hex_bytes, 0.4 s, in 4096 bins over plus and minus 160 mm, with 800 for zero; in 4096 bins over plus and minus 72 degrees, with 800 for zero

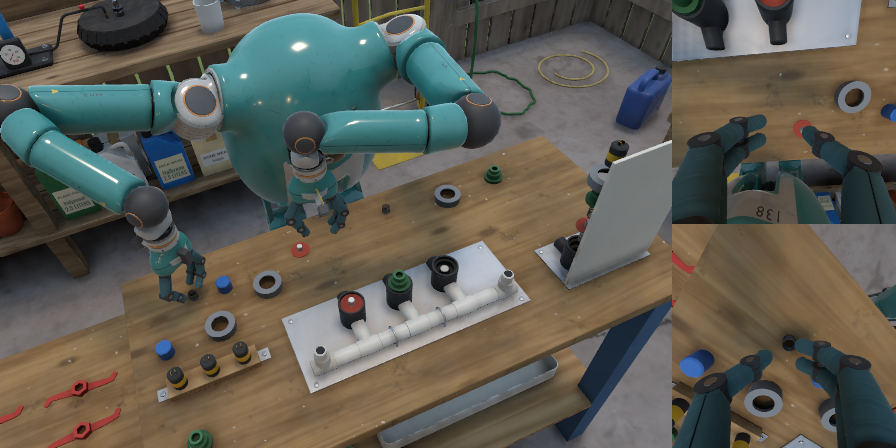R -374 830 612, 0 100 -1, 39 1 92, 24, tips 0 -21 145, 12 20 147, -12 20 147. L -100 757 693, -1 100 1, -97 0 -25, 39, tips 0 29 145, 12 -27 146, -12 -28 146. Base. Camera 1725, -6 73 68, 100 9 0

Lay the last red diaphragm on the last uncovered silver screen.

800800800800800800CEC80080080080080080080080080061B9AEAA5800800800AFD800800800800800800800800800800800800
